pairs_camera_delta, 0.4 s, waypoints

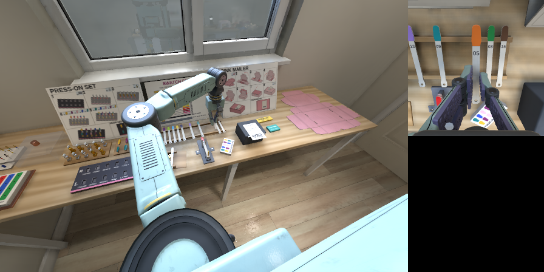R 54 -88 768, 0 67 74, 96 -20 18, 10. Base. Camera 589, 0 -67 -74

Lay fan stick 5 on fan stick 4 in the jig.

position x=-20 y=+35 z=-68 rotation rx=-0.2 ry=+0.0 rz=+0.0 grip=-4
